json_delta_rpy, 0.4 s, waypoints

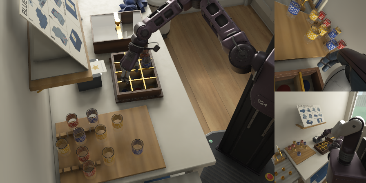R 239 -543 116, -1 0 -100, 100 1 -1, 62, tips 13 2 105, 20 77 105, 5 77 105, -9 33 56, -18 33 49. Base. Camera 900 -4 1102, -49 -37 -79, -61 79 0

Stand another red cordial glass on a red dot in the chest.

{"arm": {"position": {"x": 149.7, "y": 26.8, "z": -1.0}, "rotation": {"roll": -0.3, "pitch": -0.5, "yaw": -2.3}, "thumb": {"thumb_x": 0.1, "thumb_y": -0.1, "thumb_z": -0.1}, "index": {"index_x": 0.0, "index_y": 0.1, "index_z": -0.1}, "ring": {"ring_x": 0.0, "ring_y": -0.1, "ring_z": 0.0}, "little": {"little_x": 0.1, "little_y": 0.0, "little_z": 0.5}}, "base": {"forward": 0.0, "left": -0.1, "turn_left": 0.0}}
